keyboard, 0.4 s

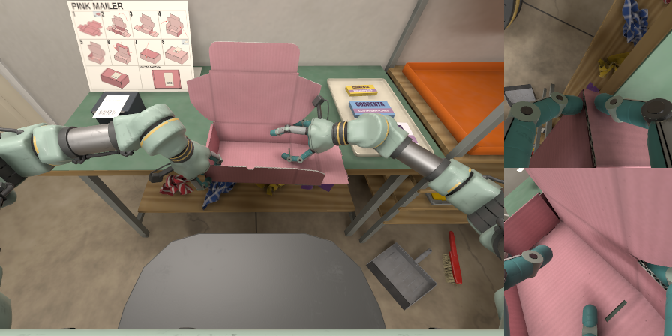R 93 468 473, -81 46 37, 58 75 32, 84, tips 0 -49 147, 42 25 147, -44 28 147. L -120 498 363, 20 94 27, -84 2 54, 15, tips 0 16 143, 11 -8 143, -15 -7 144. Base. Head 0 52. Camera 525, 0 79 61, 100 0 0

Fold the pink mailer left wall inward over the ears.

R> d53 r27 s23 i1 x20 thumb 0 11 -2 index -12 -7 -2 middle 31 -33 4 L> d1 x14 thumb 0 0 -1 index 1 2 0 middle -1 -2 0
